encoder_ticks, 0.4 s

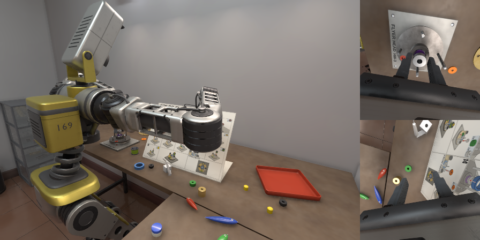R joints 115 91 -107 123 -76 97 -91, 298 -357 147, -10 14 -98, 83 56 0, 54. L joints 114 56 -122 136 -89 73 165, 302 195 85, 0 0 -100, 100 -3 0, 35. Torso joints 362. Base. Camera -273 -723 453, 75 60 -28, 63 -78 1
3359,3083,827,3442,1183,3156,1013,54,3342,2682,665,3601,1034,2873,3929,35,362,0,0,2048

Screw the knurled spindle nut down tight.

3359,3083,827,3442,1183,3156,1013,54,3341,2683,666,3600,1034,2874,3938,0,362,0,0,2048
